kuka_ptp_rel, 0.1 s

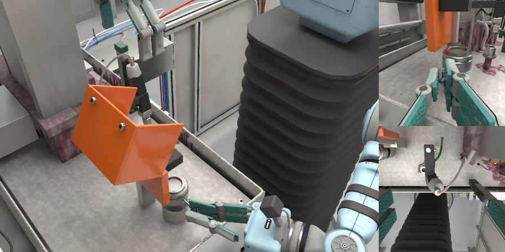R joints 105 -12 11 3 -115 13, 535 -100 270, 0 0 -100, 0 -100 0, 120. L joints 52 16 27 95 -79 81, 595 149 73, 41 -90 -13, -91 -41 0, 7. Torso joints 462. Camera 850 417 626, -48 -55 -69, -75 66 0

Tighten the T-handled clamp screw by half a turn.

R: PTP_REL {A1 0.28, A2 -0.03, A3 -0.56, A4 0.05, A5 0.30, A6 0.01}
L: PTP_REL {A1 -0.53, A2 0.06, A3 1.28, A4 -0.18, A5 0.20, A6 -4.55}
L: GRIP(6.7)
